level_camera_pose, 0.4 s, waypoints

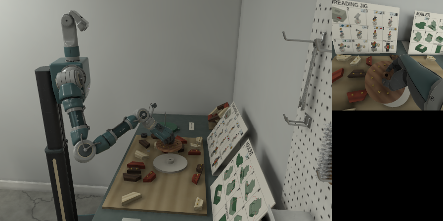R 15 659 1302, 24 88 41, 87 0 -49, 10, tips 15 29 124, 15 65 125, 6 45 63, -10 43 56, -22 42 51. Base. Camera 1648, 0 35 94, 100 0 0
R504665576524588541587500451010t500500500i500500500m500500500r500500500l500500500 B500500500

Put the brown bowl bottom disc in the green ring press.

R502660611506588548599500489000t501515496i502488496l501499500
